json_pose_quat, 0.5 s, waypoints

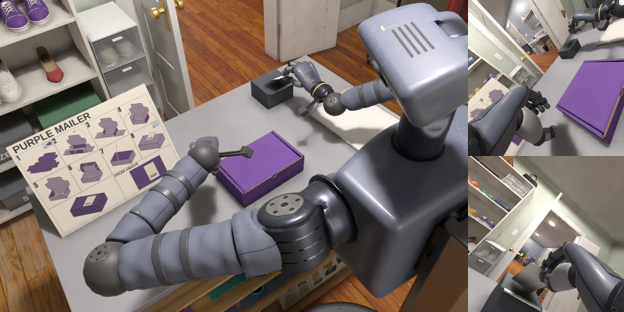R 724 -228 149, 86 5 -50, 50 3 86, 0, tips 15 41 123, 21 53 124, 4 52 125, -13 50 121, -27 50 109. L 500 175 154, 16 -7 -98, -90 41 -18, 36, tips 15 -21 124, 21 -72 126, 4 -72 125, -12 -74 121, -27 -75 110. Base. Camera -218 448 988, 62 -29 -73, -50 -86 -8
{"right": {"position": [0.724, -0.228, 0.149], "rotation": [0.343, 0.596, 0.629, 0.363], "gripper": 0.000, "thumb": [0.015, 0.041, 0.123], "index": [0.021, 0.053, 0.124], "middle": [0.004, 0.052, 0.125], "ring": [-0.013, 0.050, 0.121], "little": [-0.027, 0.050, 0.109]}, "left": {"position": [0.500, 0.175, 0.154], "rotation": [0.049, -0.540, 0.837, -0.074], "gripper": 0.036, "thumb": [0.015, -0.021, 0.124], "index": [0.021, -0.072, 0.126], "middle": [0.004, -0.072, 0.125], "ring": [-0.012, -0.074, 0.121], "little": [-0.027, -0.075, 0.110]}, "base": [0.000, 0.000, 0.000]}

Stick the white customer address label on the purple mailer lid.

{"right": {"position": [0.730, -0.228, 0.174], "thumb": [0.016, 0.049, 0.120], "index": [0.021, 0.049, 0.123], "middle": [0.004, 0.050, 0.123], "little": [-0.027, 0.051, 0.109]}, "left": {"middle": [0.004, -0.072, 0.126]}}
